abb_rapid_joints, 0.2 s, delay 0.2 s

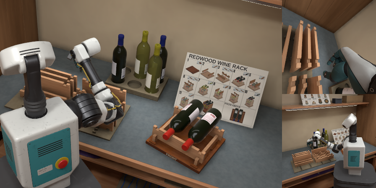R joints 33 40 100 35 -86 1, 553 -448 176, 8 -11 -99, 100 3 7, 11, tips 15 28 125, 15 65 125, 6 44 75, -10 40 66, -21 39 59. Torso joints 326. Base. Camera -863 312 1262, 61 -51 -61, -58 -81 10
MoveAbsJ [33.0,39.8,99.7,35.1,-86.4,1.0], vmax, fine, tool0;
g_MoveTo 11.1;
Set_thumb [15.2,28.2,124.7];
Set_index [15.0,65.0,125.3];
Set_middle [6.0,43.5,74.5];
Set_ring [-9.8,40.3,65.8];
Set_little [-21.4,39.2,59.4];
Set_torso [326.2];
Set_base [0.0,0.0,0.0];

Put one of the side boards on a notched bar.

MoveAbsJ [36.1,28.7,99.0,17.9,-90.9,8.1], vmax, fine, tool0;
g_MoveTo 11.2;
Set_index [15.4,64.8,126.0];
Set_middle [6.4,43.4,74.7];
Set_ring [-10.5,40.3,65.8];
Set_little [-21.5,39.1,59.3];
